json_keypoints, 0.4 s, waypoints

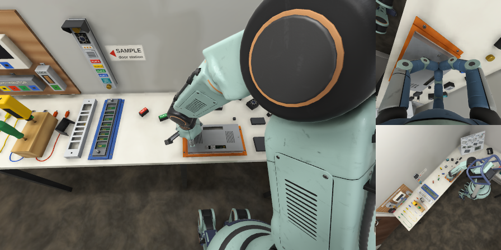R 370 192 63, 19 -10 -98, 97 15 17, 3, tips 0 -9 133, 9 5 132, -9 5 132. Base. Camera 42 209 682, 52 -1 -85, -1 -100 0
{"arm": {"points": [346.8, 204.9, 180.3, 358.5, 190.7, 61.2, 380.9, 194.2, 65.2], "thumb": [0.0, -8.6, 132.6], "index": [8.6, 4.8, 132.3], "middle": [-8.6, 5.3, 132.2]}, "base": [0.0, 0.0, 0.000]}

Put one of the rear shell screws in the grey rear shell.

{"arm": {"points": [345.3, 211.0, 172.5, 358.3, 197.7, 53.5, 377.8, 200.7, 57.0], "thumb": [0.0, -5.5, 130.5], "index": [4.5, 1.9, 130.0], "middle": [-4.3, 2.4, 128.6]}, "base": [0.0, 0.2, 0.000]}
